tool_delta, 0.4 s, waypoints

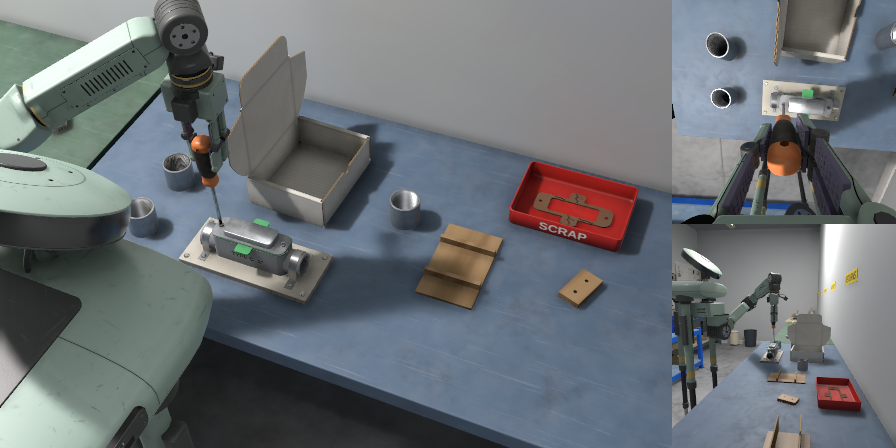R -254 1010 1128, 1 100 0, 94 -1 -34, 31. Base. Camera 1249, -3 72 69, 100 5 0

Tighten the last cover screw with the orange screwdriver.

R501500499501500394469 B500500500
